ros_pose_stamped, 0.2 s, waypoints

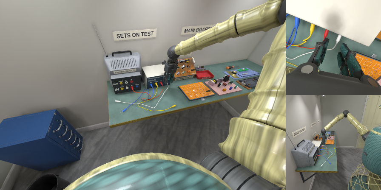R 712 -455 99, 3 -1 -100, 1 -100 1, 37. Camera 127 -29 614, 67 -24 -70, -34 -94 0
pose: {position: {x: 0.7121, y: -0.4554, z: 0.0989}, orientation: {x: 1.000, y: 0.006, z: 0.015, w: 0.006}}
gripper: {position: 0.0373}

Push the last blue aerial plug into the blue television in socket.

pose: {position: {x: 0.7031, y: -0.4312, z: 0.1274}, orientation: {x: 0.993, y: 0.107, z: 0.046, w: 0.021}}
gripper: {position: 0.0442}
